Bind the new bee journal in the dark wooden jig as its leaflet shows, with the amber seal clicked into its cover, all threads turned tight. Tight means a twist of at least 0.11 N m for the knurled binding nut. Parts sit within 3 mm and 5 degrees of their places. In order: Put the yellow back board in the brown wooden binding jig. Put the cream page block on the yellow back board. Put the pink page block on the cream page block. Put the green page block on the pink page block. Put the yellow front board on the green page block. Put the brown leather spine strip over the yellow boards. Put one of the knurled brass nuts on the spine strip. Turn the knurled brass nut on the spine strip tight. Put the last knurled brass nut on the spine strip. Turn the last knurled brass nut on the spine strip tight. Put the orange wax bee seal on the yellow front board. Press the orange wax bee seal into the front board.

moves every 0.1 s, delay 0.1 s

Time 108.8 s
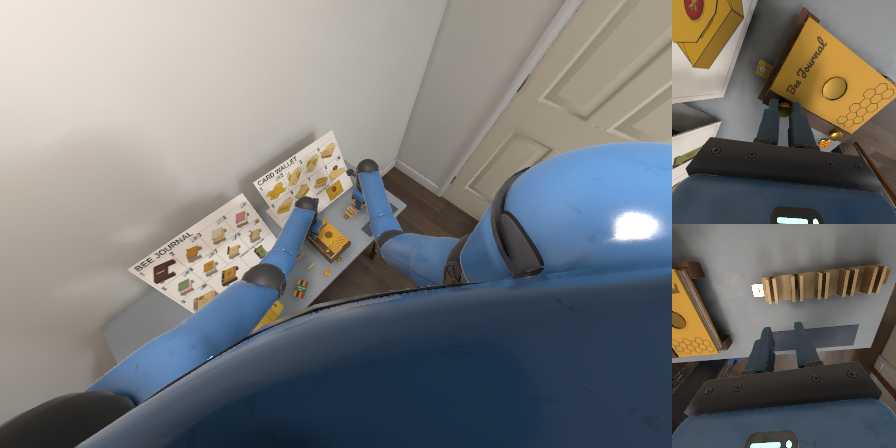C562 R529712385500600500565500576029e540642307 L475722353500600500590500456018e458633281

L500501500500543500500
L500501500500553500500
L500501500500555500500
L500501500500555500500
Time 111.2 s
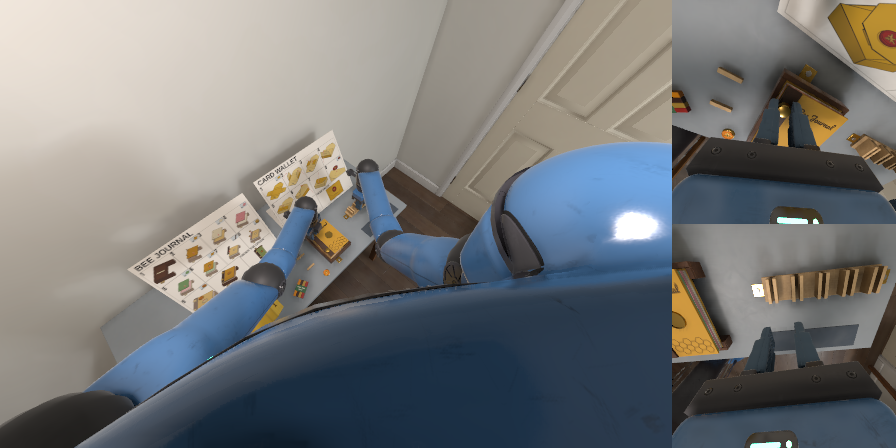C562 R529712385500600500565500576029e540642307 L475722353500600500554500584018e458632282

L500501500501555500500
L500501500501555500500
L500500500500551500500
L500500500500532500500
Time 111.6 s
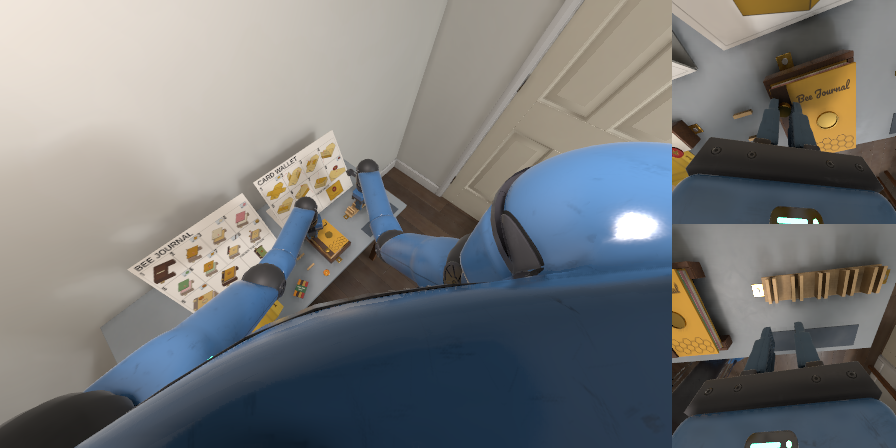C562 R529712385500600500565500576029e540642307 L475722353500600500600500509018e458633281

hold
hold
hold
L500501500500501500510
L500501500500498500500
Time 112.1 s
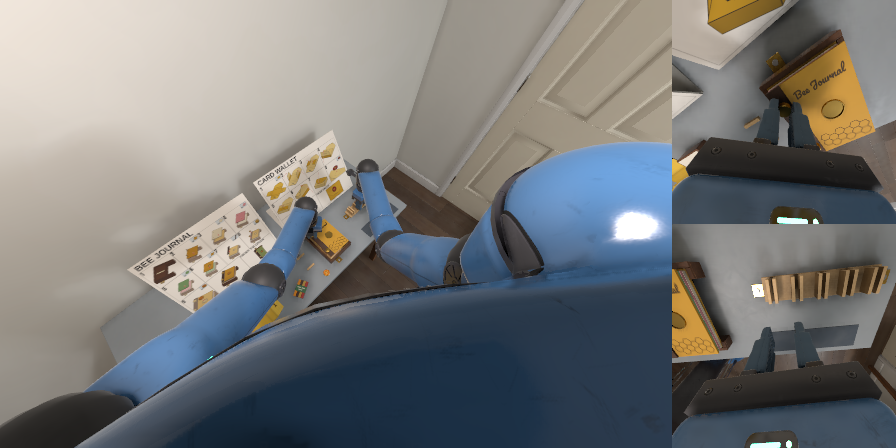C562 R529712385500600500565500576029e540642307 L475722353500600500600500499017e458633281

L500501500500478500500
L500501500500457500500
L500500500500448500500
L500499500500446500500
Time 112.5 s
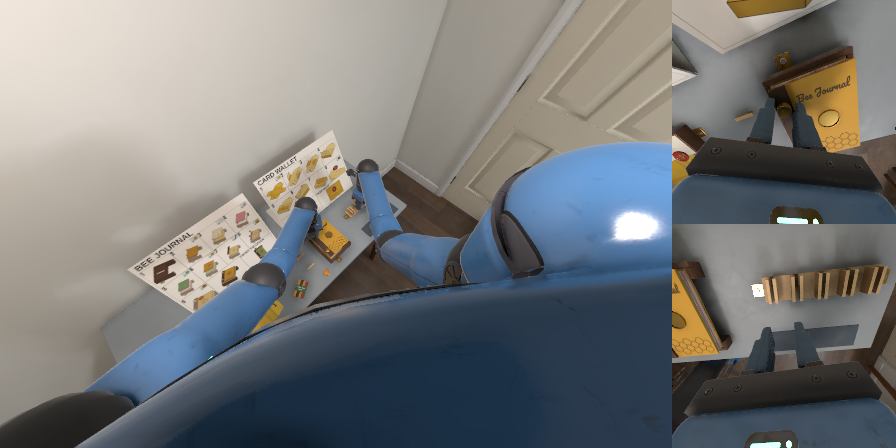C562 R529712385500600500565500576029e540642307 L475723353500600500595500531027e458633281

L500499500500445500500
L500500499500446500500
L500500499500446500500
L500500500500446500500
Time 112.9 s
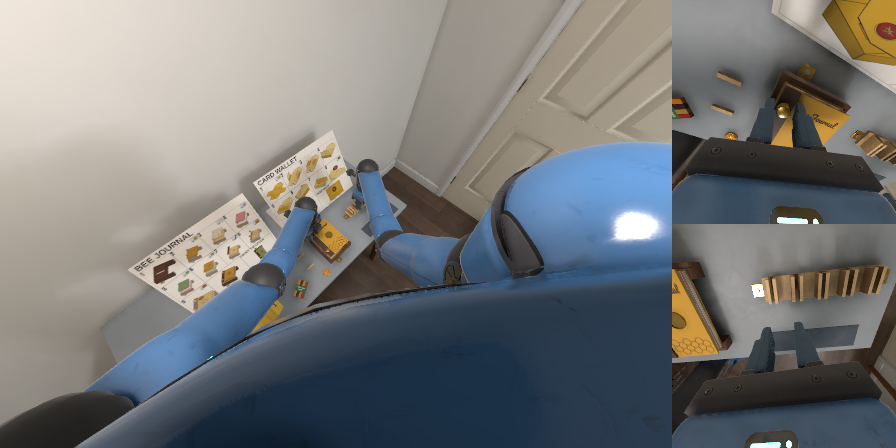C562 R529712385500600500565500576029e540642307 L475723353500600500531500595027e458633281

L500500500500446500500
L500500500500446500500
L500500500500446500500
L500500500500445500500
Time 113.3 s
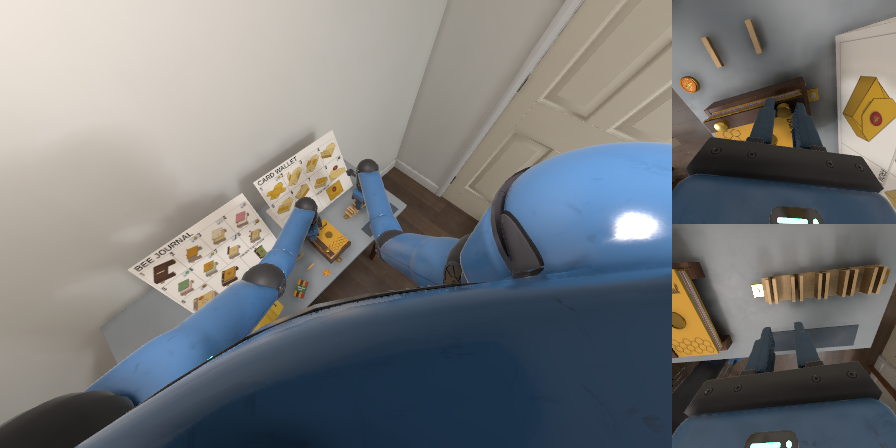C562 R529712385500600500565500576029e540642307 L475723353500600500451500587027e458633281

L500500499500446499500
L500500499500446499500
L500500500499446500500
L500499500499446500500
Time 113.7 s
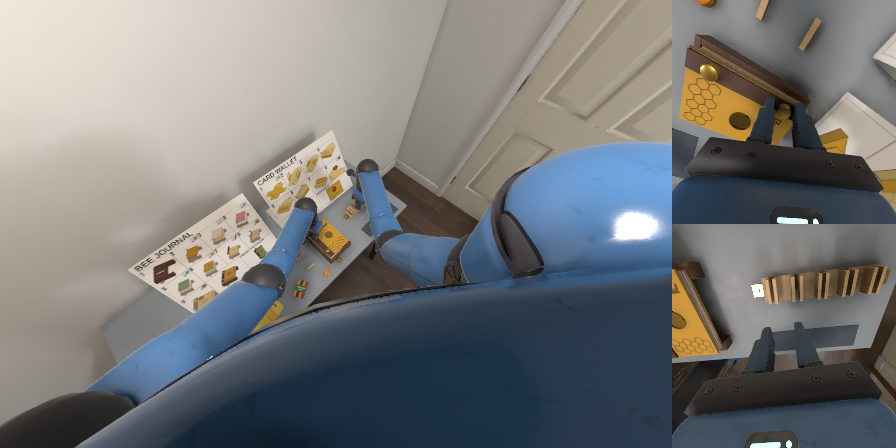C562 R529712385500600500565500576029e540642307 L475723353500600501405500532027e458633281

L500499500500446500500
L500500499500445500500
L500500500500446500500
L500500500500446500500
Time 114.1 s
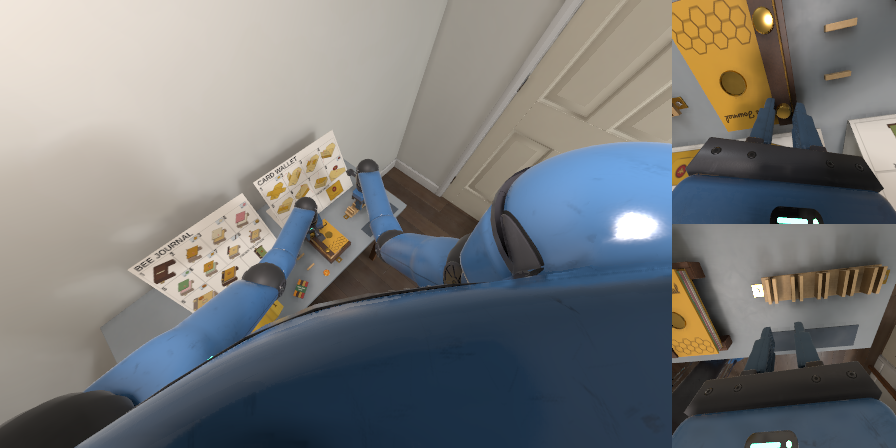C562 R529712385500600500565500576029e540642307 L475723353500600500418500442027e458632281

L500499500500445500500
L500499500500446500500
L500500500500446500500
L500500500500446500500
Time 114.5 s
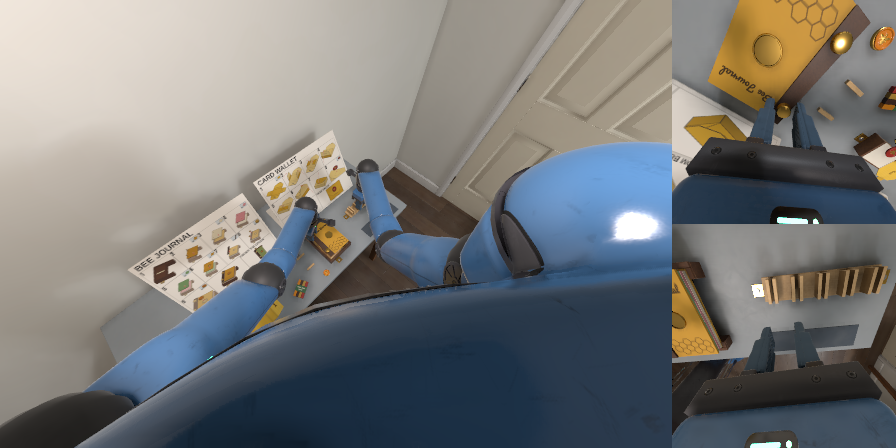C562 R529712385500600500565500576029e540642307 L475723353500600500477500403027e458632281

L500500499500446500500
L500500499500445500500
L500500500500445500500
L500499500500450500472
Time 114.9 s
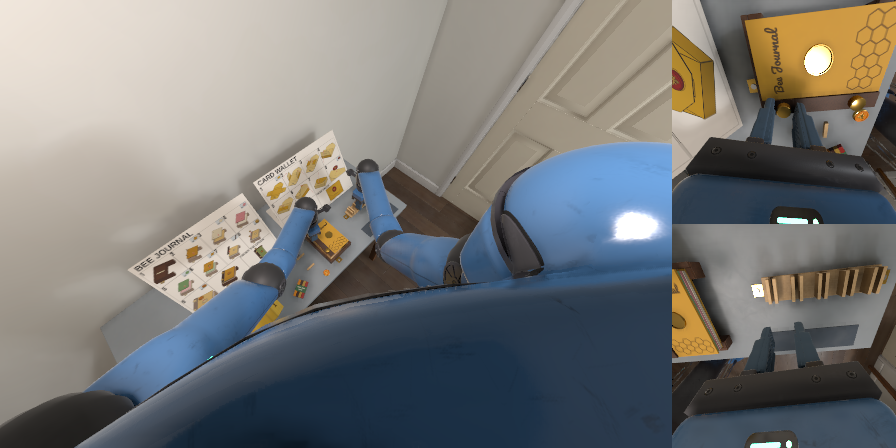C562 R529712385500600500565500576029e540642307 L475723353500600500557500418027e458632281

L500499500500468500500
L500500500500491500500
L500500500500520500500
L500500500500544500500
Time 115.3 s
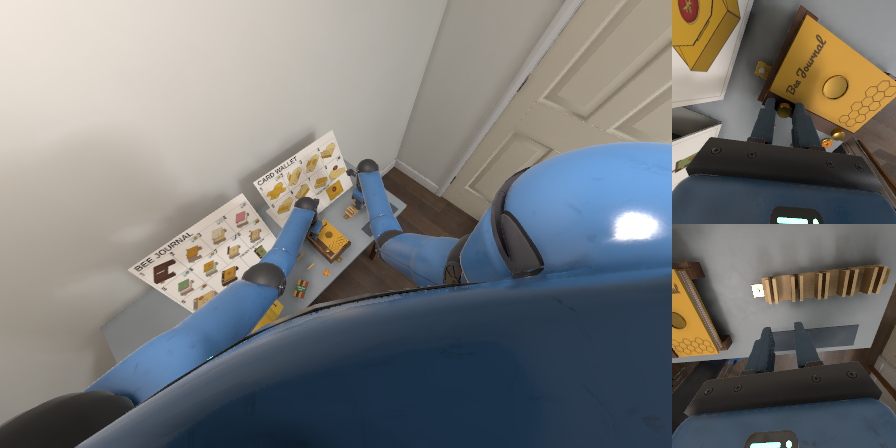C562 R529712385500600500565500576029e540642307 L475723353500600500586500449018e458632282

L500500500500553500500
L500500500501554500500
L500500500501555500500
L500500500500555500500
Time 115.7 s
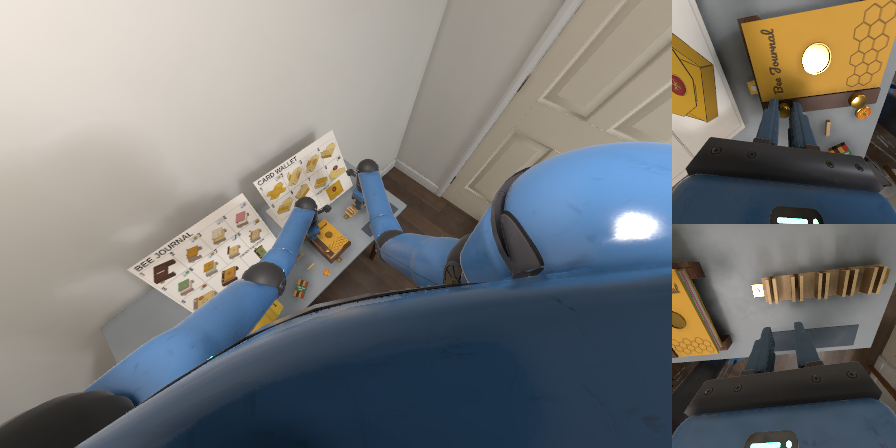C562 R529712385500600500565500576029e540642307 L475723353500600500534500406018e458632281

L500500499500554500500
L500500499500554500500
L500500500500555500500
L500500500500555500500
